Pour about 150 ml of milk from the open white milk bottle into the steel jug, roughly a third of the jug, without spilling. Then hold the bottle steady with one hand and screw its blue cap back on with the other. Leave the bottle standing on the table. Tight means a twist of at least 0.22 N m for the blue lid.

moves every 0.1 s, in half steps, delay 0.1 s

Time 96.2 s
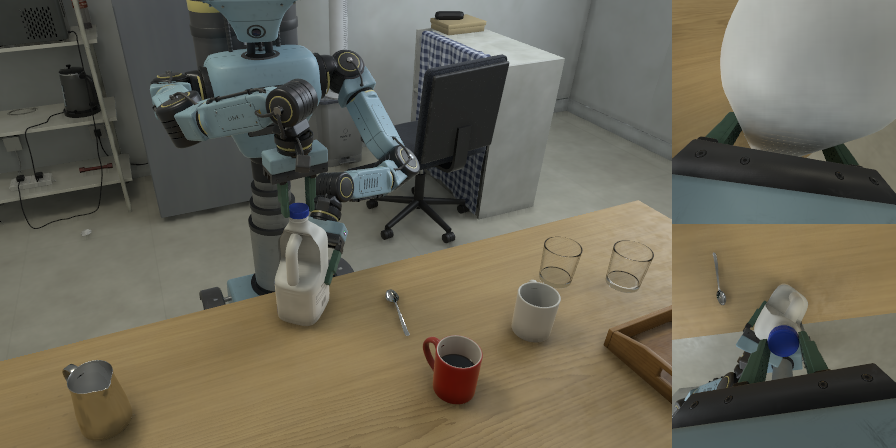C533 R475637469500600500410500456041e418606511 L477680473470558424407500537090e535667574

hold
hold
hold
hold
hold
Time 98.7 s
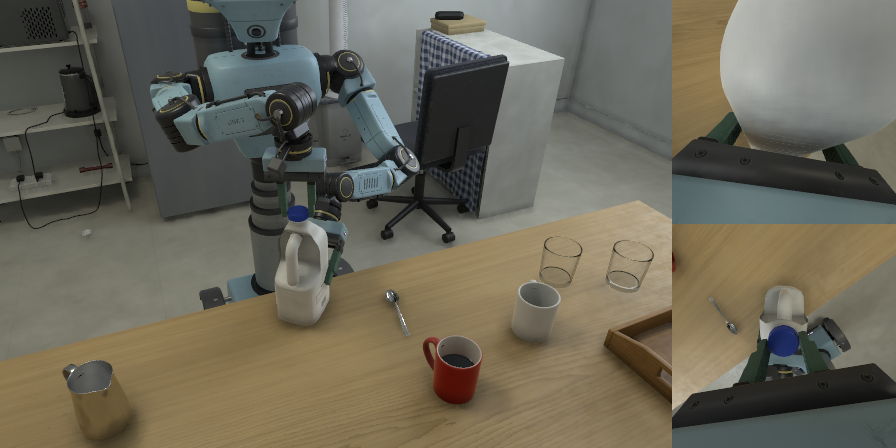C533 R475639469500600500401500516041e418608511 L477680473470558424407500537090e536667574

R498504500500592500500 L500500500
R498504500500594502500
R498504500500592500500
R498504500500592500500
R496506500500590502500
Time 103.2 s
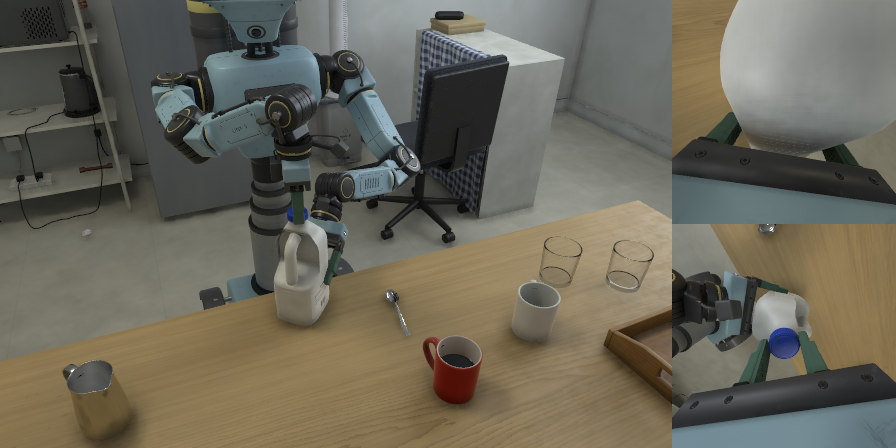C533 R475640469500600500512500401040e421615511 L476680473469558425408500539090e536667574

hold
hold
hold
hold
hold
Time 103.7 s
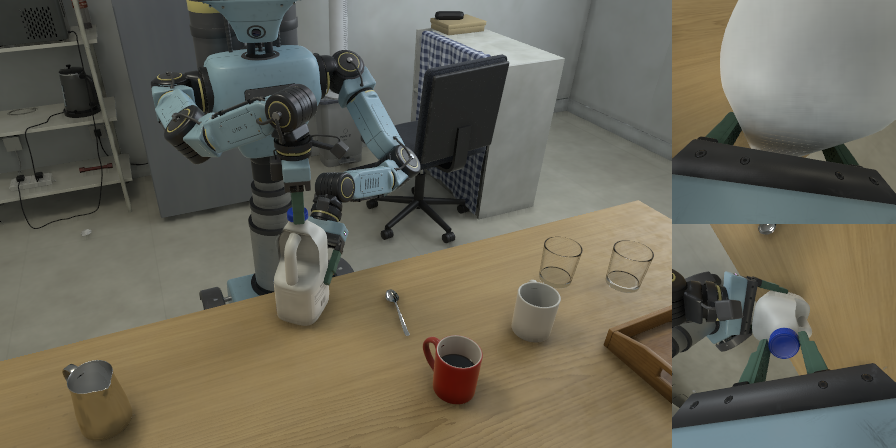C533 R475640469500600500512500401040e421615511 L476680473469558425408500539090e536667574

hold
hold
hold
hold
hold
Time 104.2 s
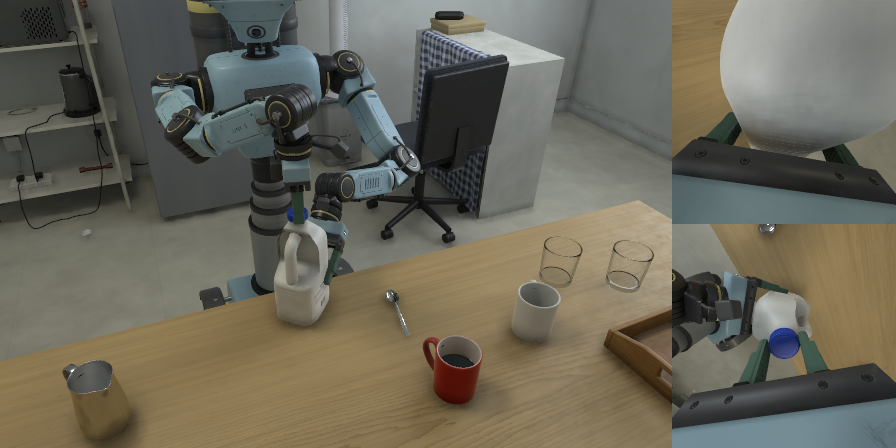C533 R475640469500600500512500401040e421615511 L476680473469558425408500539090e536667574

hold
hold
hold
hold
hold
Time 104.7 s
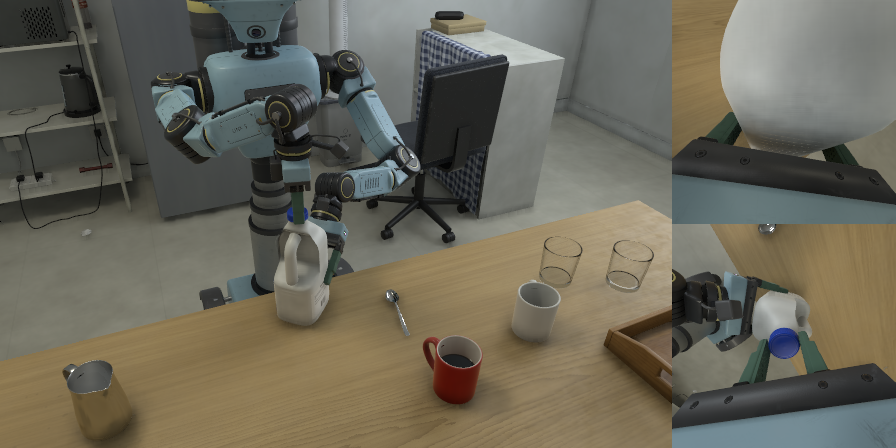C533 R475640469500600500512500401040e421615511 L476680473469558425408500539090e536667574

hold
hold
hold
hold
hold
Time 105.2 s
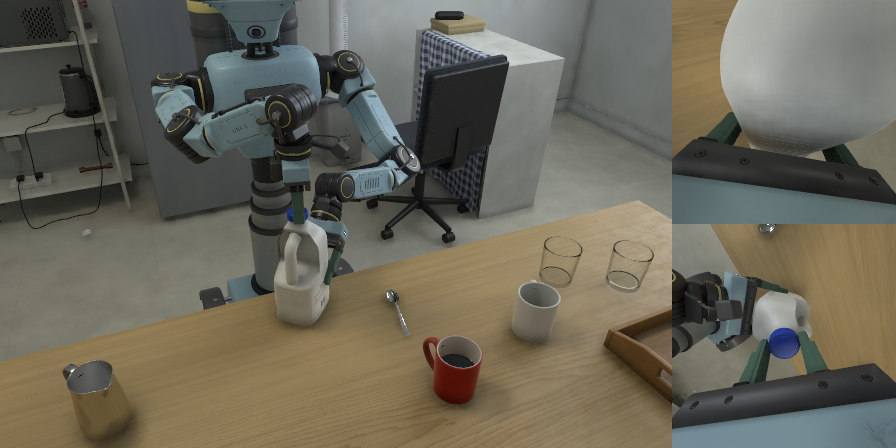C533 R475640469500600500512500401040e421615511 L476680473469558425408500539090e536667574

hold
hold
hold
hold
hold
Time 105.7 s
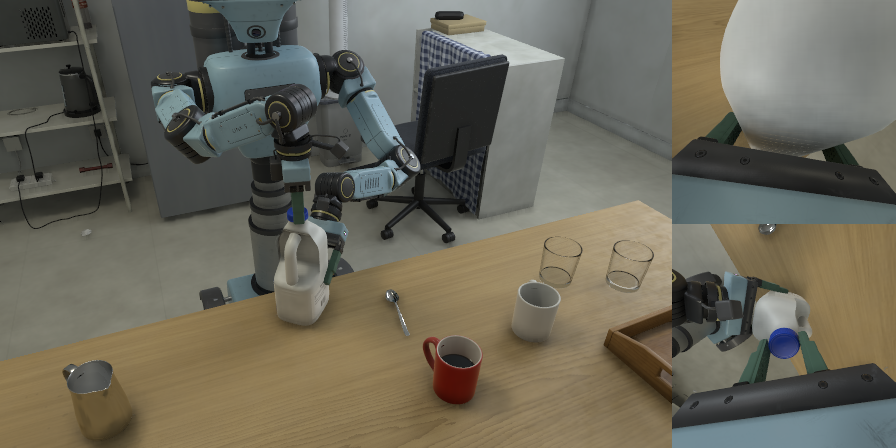C533 R475640469500600501512501401040e421615511 L476680473469558424408500538090e536667574

hold
hold
hold
hold
hold
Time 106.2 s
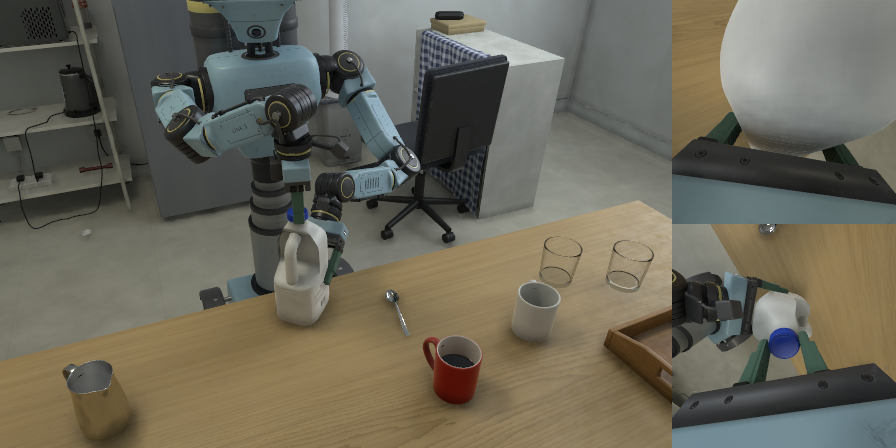C533 R475640470500600501512501401040e421615511 L476680473469558424408500538090e536667574

R498502498498504500528 L502500498500496502520
R498498498498504500531 L502498500
R500484498494502497500e488486495 L505494509
R500470500492500495514e478478494 L506490521
R492462501487498493500e461482488 L513480535
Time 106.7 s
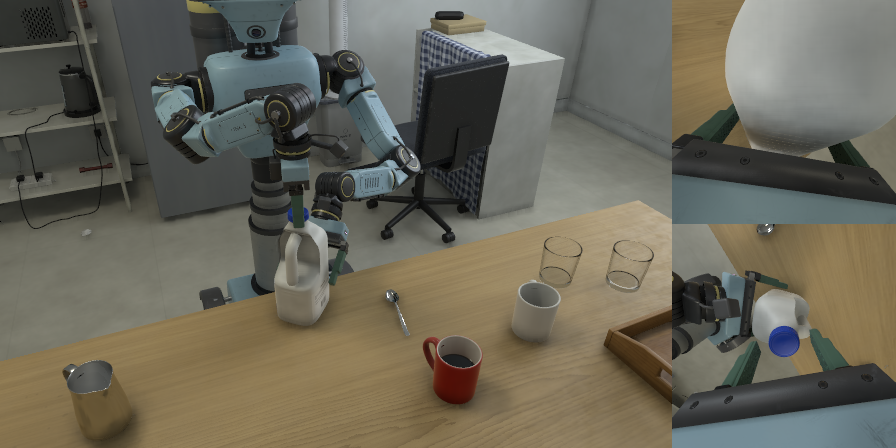C533 R475639469501600499511499401071e420614511 L477679474469557424407500537110e537668574

R482456504483494488505e444486481 L517474550
R460462514479490486500e408496475 L524466561
R442468523475486486504e382498477 L528458569
R431476528473484485500e371492486 L532450565
R433478528475484486503e378494496 L537446560
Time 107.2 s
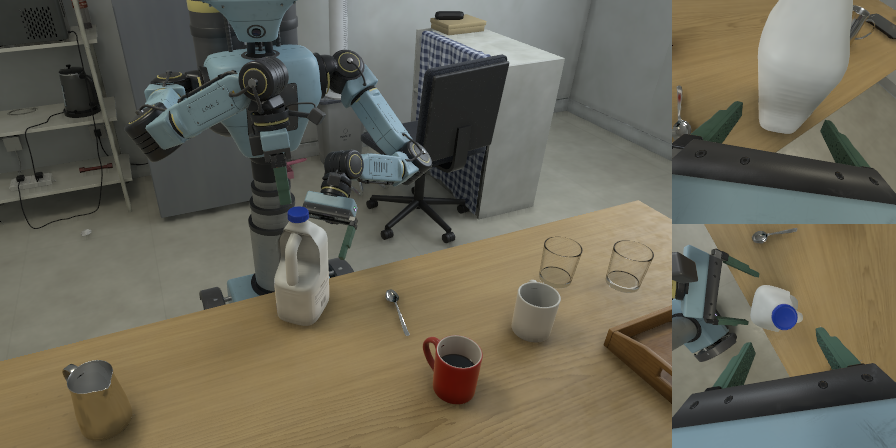C533 R467629472512598482516480403086e400611506 L483671488470557424407500537110e546668582

R441482525479486488500 L532452549
R454484520483488490500 L527462537
R467488513489490493500 L520470524
R479492508492494495500 L512480517500500498500
R490496503 L507490509
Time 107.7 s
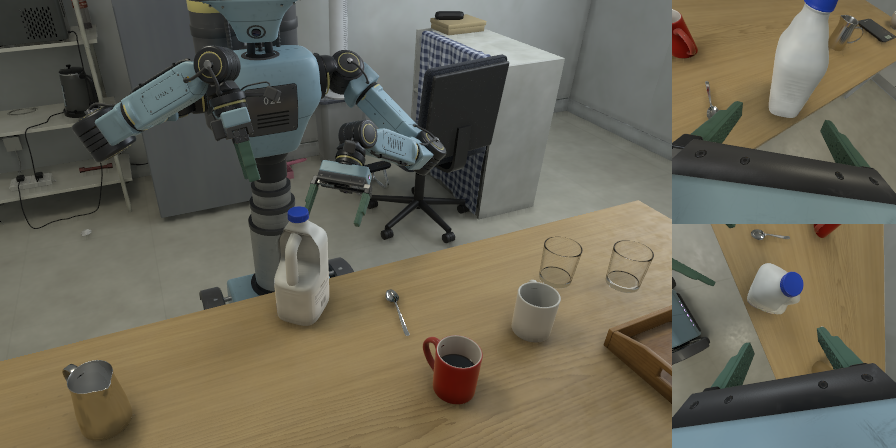C533 R453624478525590466525460412089e375612506 L491660500470557424407500537110e556663588

hold
hold
hold
hold
hold
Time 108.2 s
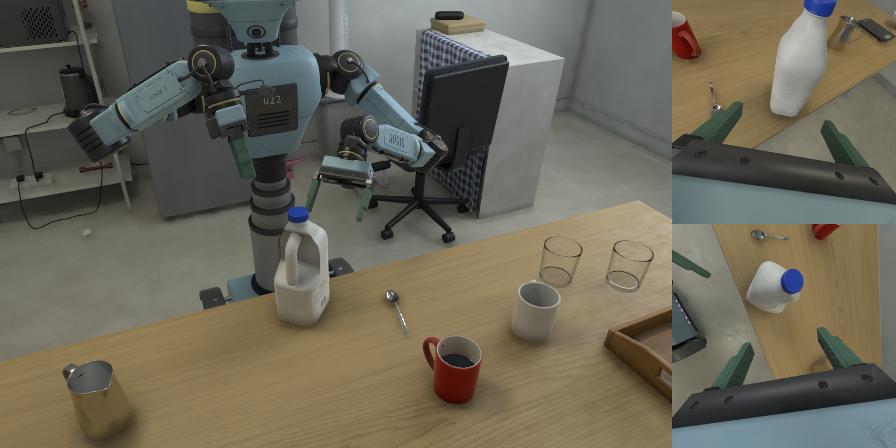C533 R452624479526590465525458413089e374612507 L492659501470558424407500537110e557663589

hold
hold
hold
hold
hold
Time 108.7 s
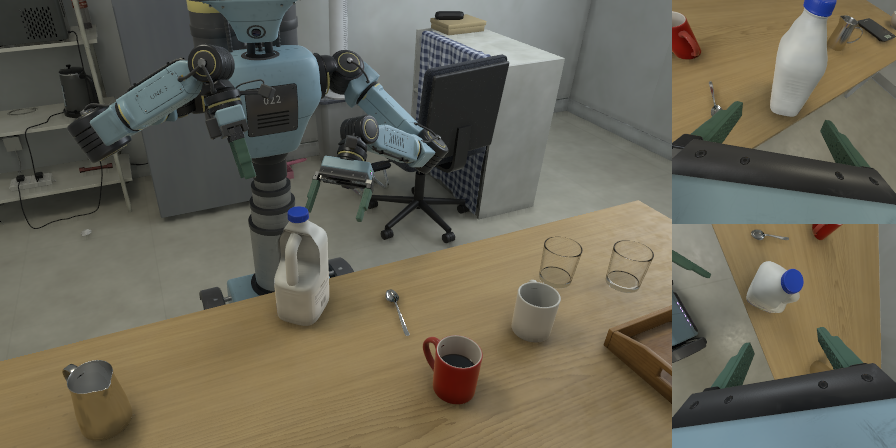C533 R452624479526590465525458413089e374612507 L492659501470558424407500537110e557663589

hold
hold
hold
hold
hold
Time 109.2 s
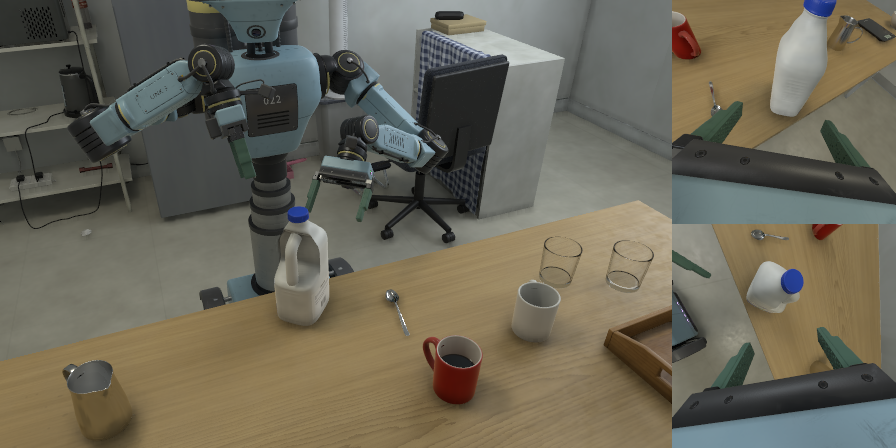C533 R452623479526590465525458413089e374612507 L492659501470558424407500537110e557663589

hold
hold
hold
hold
hold
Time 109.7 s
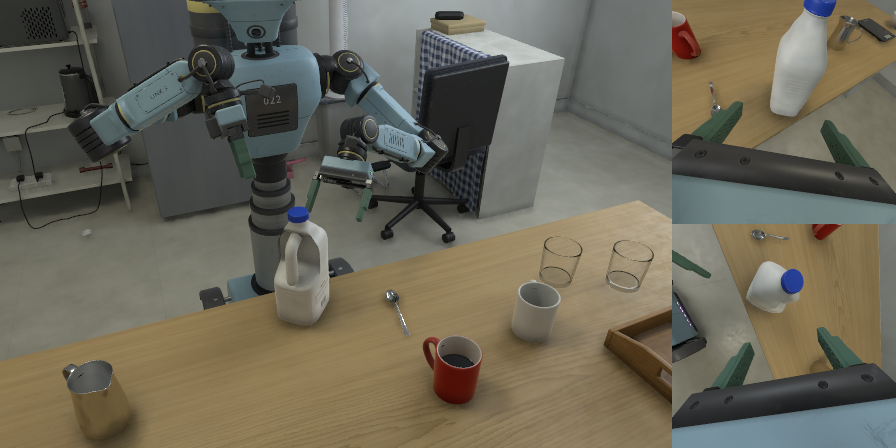C533 R452624479526590465525458413089e374612507 L492659501470558424407500537110e557663589

hold
hold
hold
hold
hold
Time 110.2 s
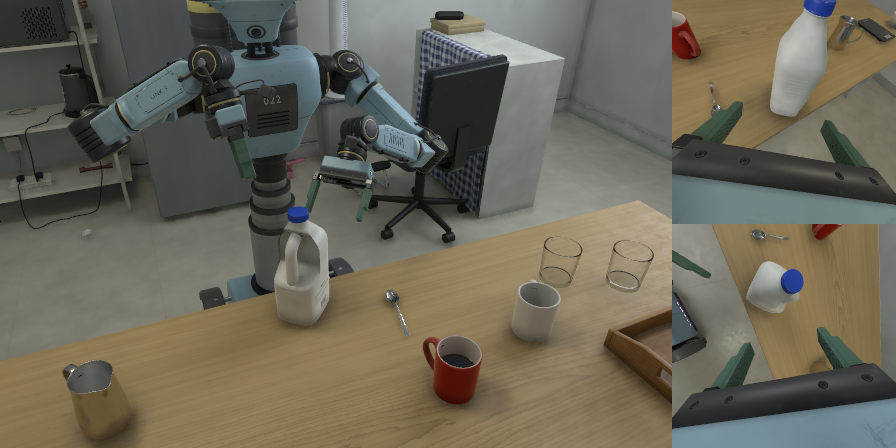C533 R452624479526590465525458413089e374612507 L492659501470558424407500537110e557663589

hold
hold
hold
hold
hold
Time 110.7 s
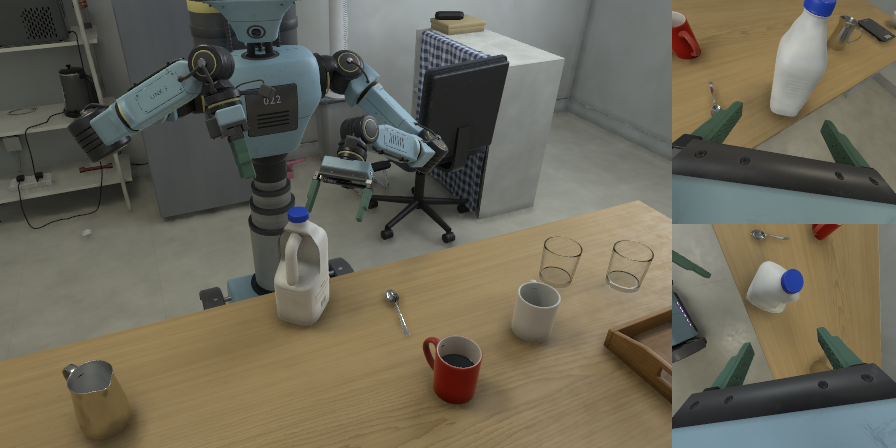C533 R452624479526590465525458413089e374612507 L492659501470558424407500537110e557663589

hold
hold
hold
hold
hold
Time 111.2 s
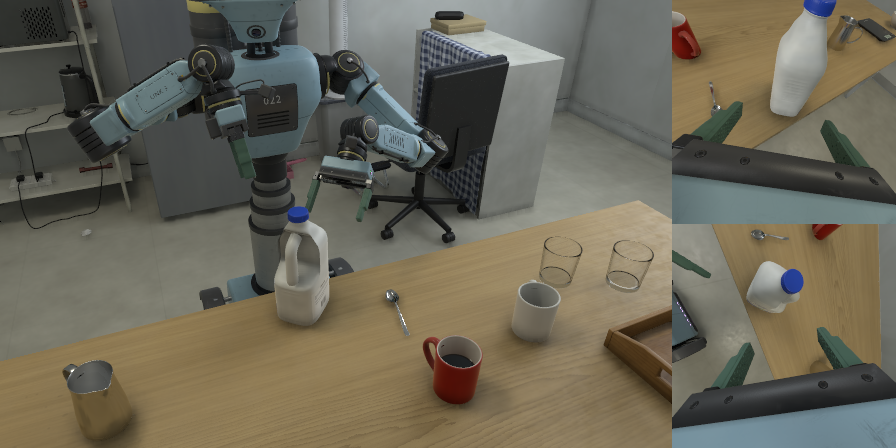C533 R452624479526590465525458413089e374612507 L492659501470558424407500537110e557663589

hold
hold
hold
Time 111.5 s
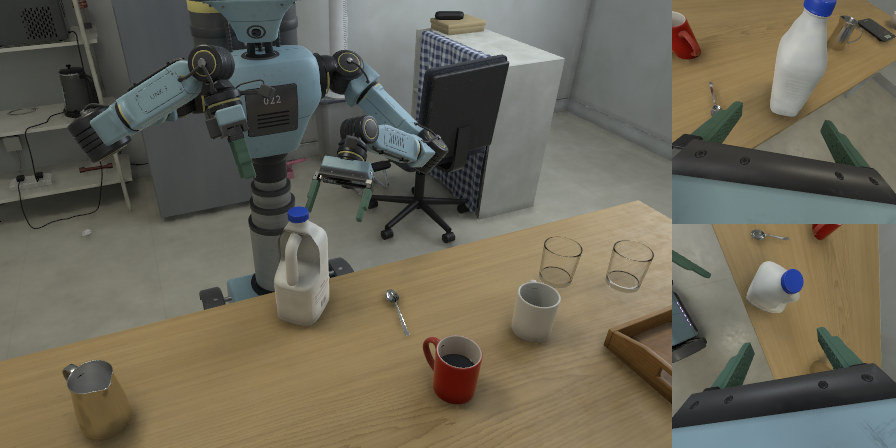C533 R452624479526590465525458413089e374612507 L492659501470558424407500537110e557663589

hold
hold
hold
hold
hold
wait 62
done
